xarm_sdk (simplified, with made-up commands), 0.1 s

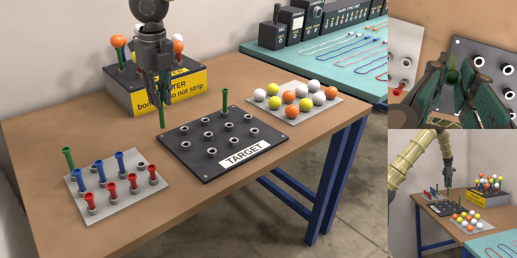R 773 0 146, 0 1 -100, -29 -96 -1, 17. Camera 257 475 514, 54 -63 -56, -78 -63 -4
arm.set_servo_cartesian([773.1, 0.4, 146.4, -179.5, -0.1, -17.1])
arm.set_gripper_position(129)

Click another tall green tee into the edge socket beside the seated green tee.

arm.set_servo_cartesian([756.5, -51.3, 147.1, -179.9, 0.1, -17.2])
arm.set_gripper_position(0)
